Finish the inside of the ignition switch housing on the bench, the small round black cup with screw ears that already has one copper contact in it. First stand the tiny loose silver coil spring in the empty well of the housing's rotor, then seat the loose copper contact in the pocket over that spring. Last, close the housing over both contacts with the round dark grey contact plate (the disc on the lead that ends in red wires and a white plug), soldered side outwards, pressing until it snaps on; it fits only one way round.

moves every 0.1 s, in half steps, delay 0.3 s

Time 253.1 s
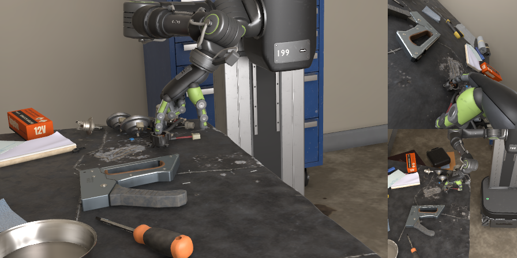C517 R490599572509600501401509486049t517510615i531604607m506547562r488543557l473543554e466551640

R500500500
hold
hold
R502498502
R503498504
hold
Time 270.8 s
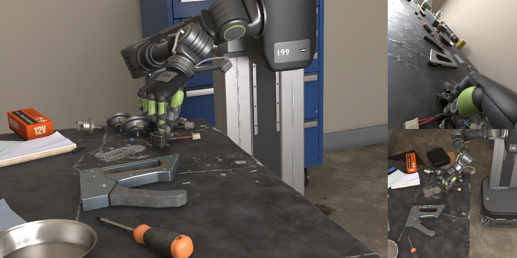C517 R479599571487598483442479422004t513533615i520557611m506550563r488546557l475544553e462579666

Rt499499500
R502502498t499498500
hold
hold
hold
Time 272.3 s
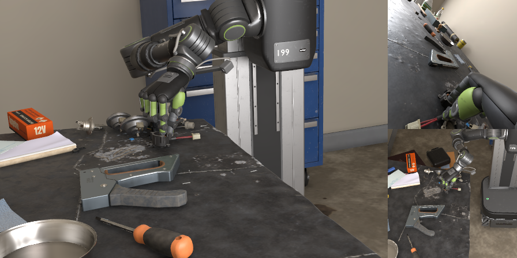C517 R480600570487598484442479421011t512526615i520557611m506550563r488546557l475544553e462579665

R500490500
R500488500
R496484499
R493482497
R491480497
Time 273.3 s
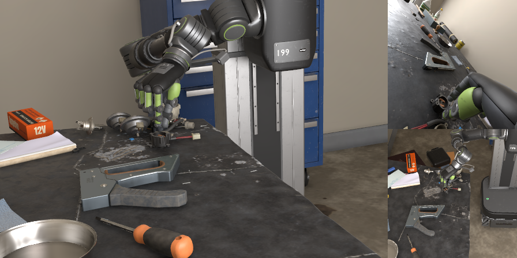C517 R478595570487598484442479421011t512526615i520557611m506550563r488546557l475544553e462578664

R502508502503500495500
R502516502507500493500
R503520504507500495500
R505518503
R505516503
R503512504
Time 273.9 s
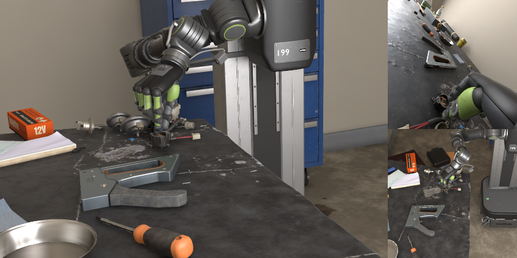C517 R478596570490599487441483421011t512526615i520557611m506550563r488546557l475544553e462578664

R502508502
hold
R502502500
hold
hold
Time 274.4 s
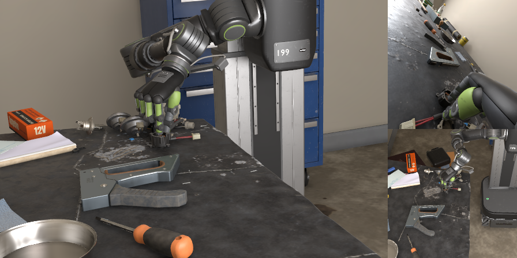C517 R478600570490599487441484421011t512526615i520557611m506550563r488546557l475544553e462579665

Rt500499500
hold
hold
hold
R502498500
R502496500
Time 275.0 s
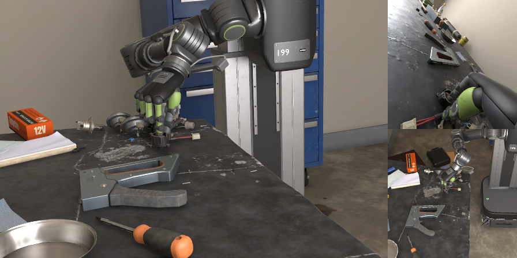C517 R478600570490599487441484421011t512526615i520557611m506550563r488546557l475544553e462579665

R500492500
R500484498
R497478496t500501499
R495472493
R493472493t500502499
R497480494t501505499
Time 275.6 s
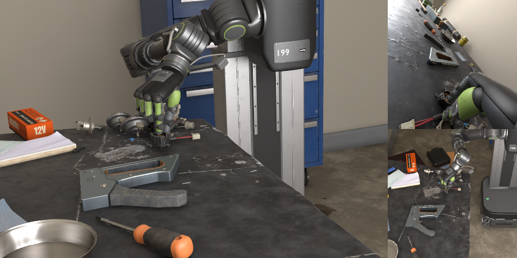C517 R478599570490599487441484421012t512525615i520557611m506550563r488546557l475544553e462578665

R500490498t501506499
hold
Rt501504499
hold
hold
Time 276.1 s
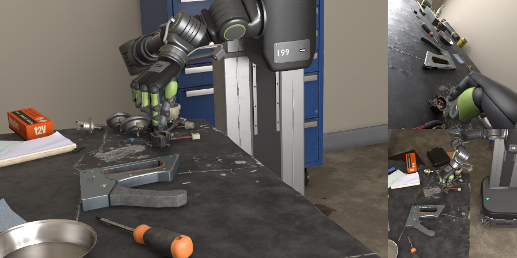C517 R477594569490599487441484421007t513530614i520557611m506550563r488546557l475544553e461577663

R505512503
R509522507
R509526509
R509520507e503514510
R507514503t500499500
R504510501
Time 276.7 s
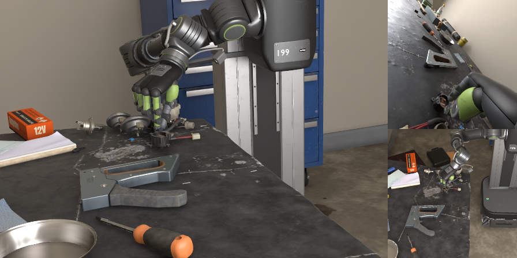C517 R477597570490599488441484421003t514534613i520557611m506550563r488546557l475544553e462577664

R502506502
R502506502
hold
R500502500
hold
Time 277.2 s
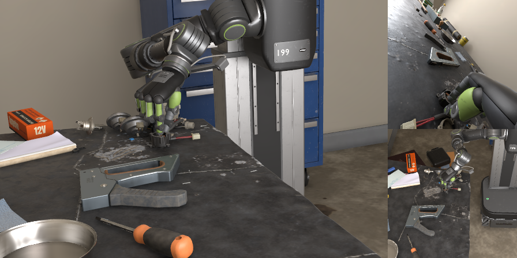C517 R478600570490599487441484421004t514533613i520557611m506550563r488546557l475544553e462579665

R498500500
hold
hold
R500500502
hold
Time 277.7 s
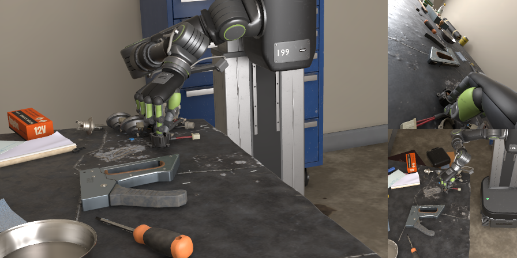C517 R478600570490599487441484421004t514533613i520557611m506550563r488546557l475544553e462579665

hold
hold
hold
R500498500
R500496500
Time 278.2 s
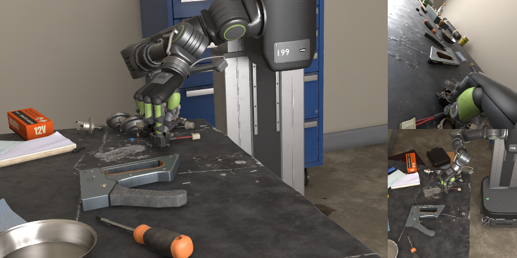C517 R478600571490599487441484421004t514533613i520557611m506550563r488546557l475544553e462579665

R502494500
R502492500
R502484498
R499476496
R497472492
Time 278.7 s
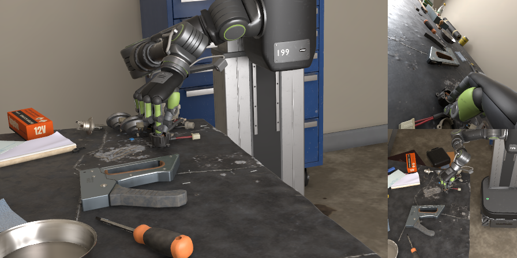C517 R478600570490599488441484421004t514533613i520557611m506550563r488546557l475544553e462579665

R497472490
R497480494
hold
hold
hold
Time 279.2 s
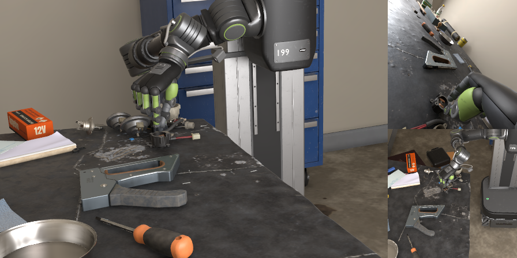C517 R477594569490599487441484421004t514533613i520557611m506550563r488546557l475544553e462578663

R507510503
R511520506
R511524508
R509520507
R507514503
R504510501
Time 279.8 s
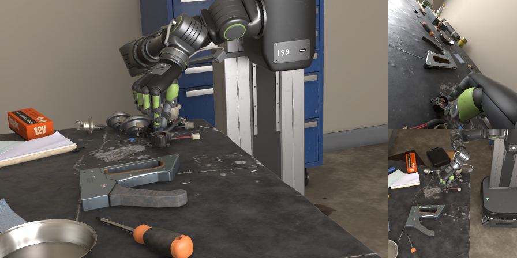C517 R477595569490599487441484421004t514533613i520557611m506550563r488546557l475544553e462578663

R502506500
R502504500
hold
R502502502
hold
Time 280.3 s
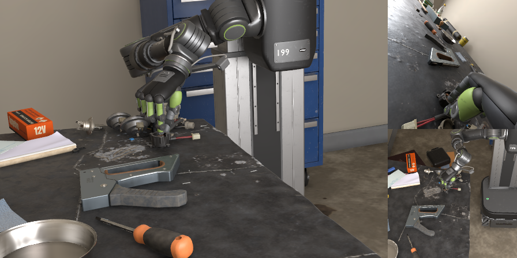C517 R479600570490599487441484421004t514533613i520557611m506550563r488546557l475544553e462578665

hold
R502500500
hold
hold
R502498500
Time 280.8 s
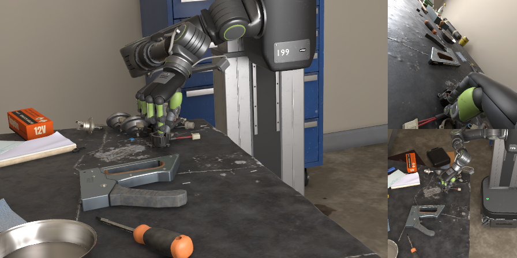C517 R479600570490599487441484421004t514533613i520557611m506550563r488546557l475544553e462578665

hold
hold
hold
hold
R502498500
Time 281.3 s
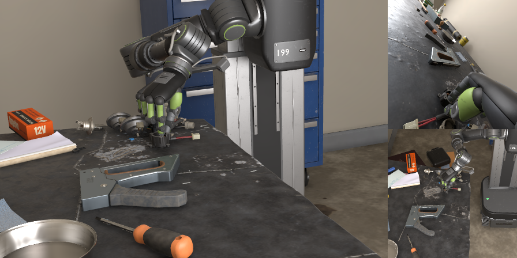C517 R479600570490599487441484421004t514533613i520557611m506550563r488546557l475544553e462578665

R502496500
R500492500
R498484498
R493478497
R491472495
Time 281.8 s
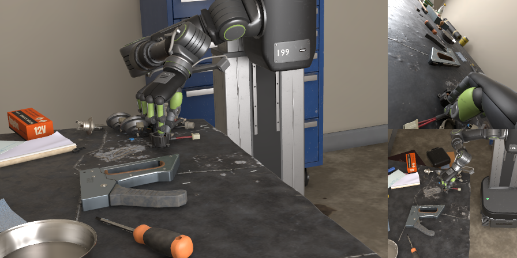C517 R479600570490599487441484421004t514533613i520557611m506550563r488546557l475544553e462578664

R491470493
R495480495
R498490498
hold
hold
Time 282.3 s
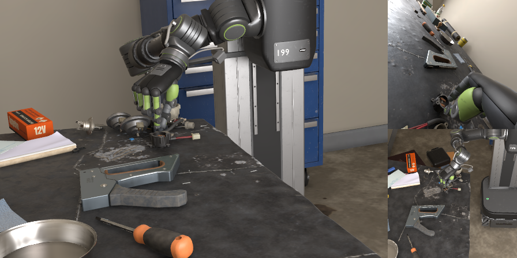C517 R477595569490599487441484421004t514533613i520557611m506550563r488546557l475544553e462577663

hold
R502496502
R502488502e502494500
R502472500e502478500
R502458500e500460500
R502446500e500454498
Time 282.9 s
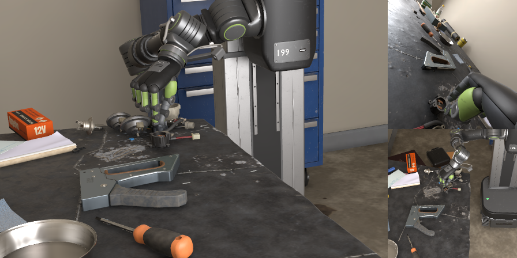C517 R477594569490599487441484421004t514533613i520557611m506550563r488546557l475544553e462577663

R502444500e500452498
R502446500e500452498
R502452502e500454500
R502454502e500456502
R502452500e500454502
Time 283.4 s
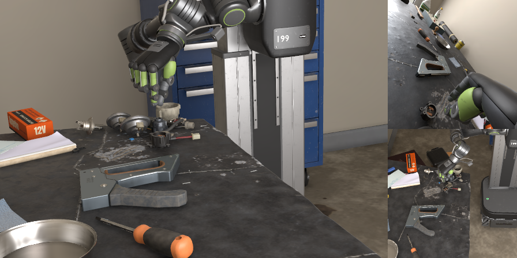C517 R477583569490599487441484421004t514533613i520557611m506550563r488546557l475544553e462568662

R500450500e500450500
R500450500e500452500
R502454502e500454502
R502452502e500452500
R502454502e500454500
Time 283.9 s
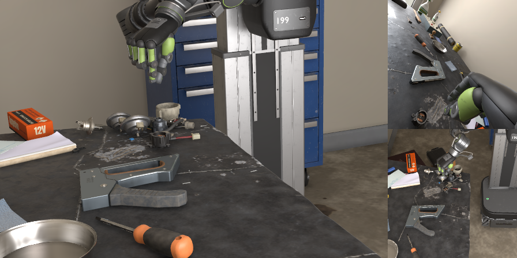C517 R477570569490599487441484421004t514533613i520557611m506550563r488546557l475544553e462556662

R502460500e500458502
R502476500e501468504
hold
hold
hold
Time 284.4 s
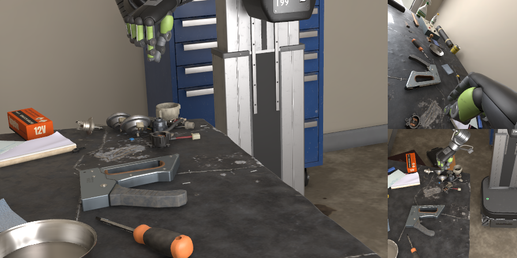C517 R477560569490599487441484421004t514533613i520557611m506550563r488546557l475544553e462545662

hold
hold
R496508517502510498500t503501501i499509502m500500505r500500504l499500503
R489522536503522495500t503496500i498514502
R482536553505532493500t502490500i498518502m500500505
R479540562505536491500t501485500i498518501m500500504r500500504l500500503
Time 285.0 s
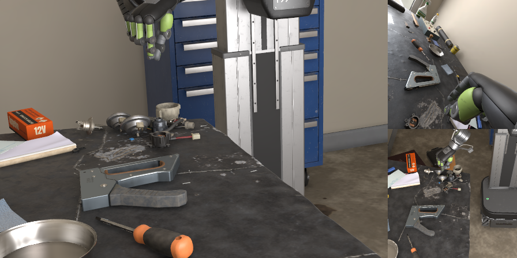C517 R477559569490599488441484421004t514533613i520557611m506550563r488546557l475544553e462543663

R478544566507538491500t500488500i498513500r500500503e500502542
R478544568507540491500e495486545
R478546568507540493500e492476544
R476546566507540493500e496480539
R478546566507540493500e495474537
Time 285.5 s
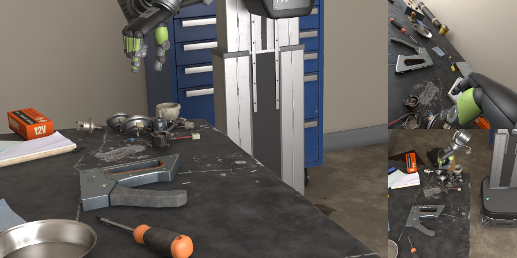C517 R472568581494600493422491438026t517521613i517578613m506550570r488546563l474544557e463546670

R479546564507540493500e495470533
R483540551503534495500e496472525
R488534538502526498500e496474517
R492528527502520500500e495476509
R493524523502516502500e495476505
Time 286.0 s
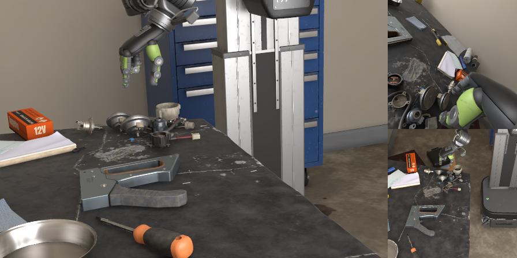C517 R466579598500600499405499468031t516518613i517582613m506550571r488546564l474544558e461540681

R498516514500510502500e496484503
R501506506500504500500
hold
hold
hold
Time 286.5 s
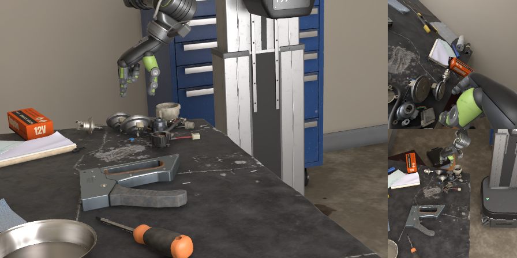C517 R463587606500600500401500485031t516518613i517582613m506550571r488546564l474544558e460535683

hold
R532500495506502501500
R561504491514504502500e486478423
R591508484521506503500e487468385
R597510484523508503500
R577516488519506503500
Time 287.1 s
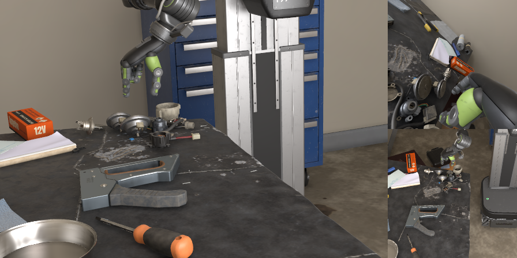C517 R467587605500600502401501486031t516518613i517582613m506550571r488546564l474544558e460535682

R545522493514504502500
R522528497510504500500
R514526498508502499500
R510520499
R506512499502500500500
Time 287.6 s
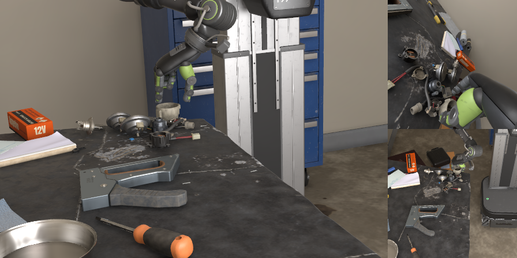C517 R484591603498598518400500491031t516518613i517582613m506550571r488546564l475544558e460528655

hold
hold
hold
R502512502
R502524502
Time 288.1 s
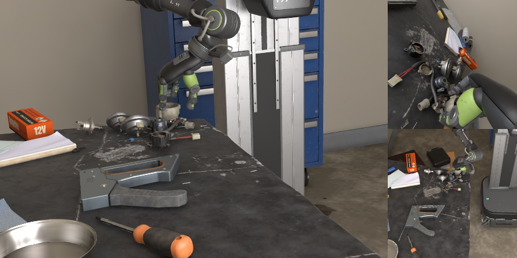C517 R485595603498598521400500492031t516518613i517582613m506550571r488546564l475544558e461527650

R502528502
R502522500
R502518500
R502514502
R504508501
R506504501
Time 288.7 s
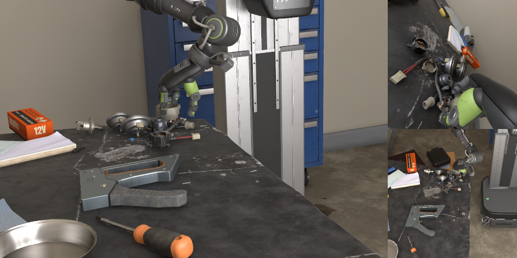C517 R486600603498598521400500492031t516518613i517582613m506550571r488546564l475544558e462526648

R508502501
R510502502
R510504502
R509504503
R507504503
